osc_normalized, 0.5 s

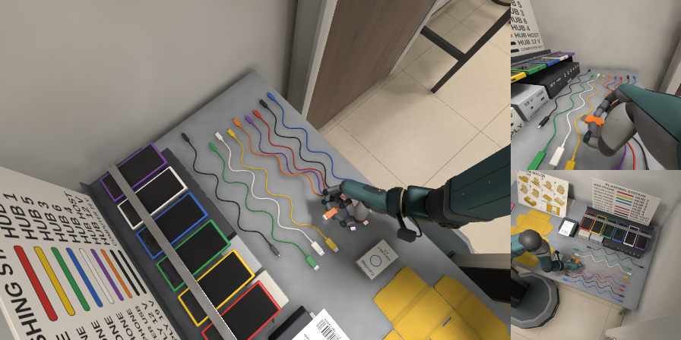R 451 326 72, 7 67 -74, 99 -10 0, 4, tips 18 32 107, 18 58 109, 6 44 63. Base. Camera 468 499 719, 27 -16 -95, -64 -77 -5

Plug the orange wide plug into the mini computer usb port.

[-0.306, 0.204, 0.651, 0.042, 0.004, 0.153, 1.00, 0.008, 0.063, -0.036, 0.012, -0.055, -0.043, 0.000, 0.007, -0.002, 0.000, 0.000, 0.000]
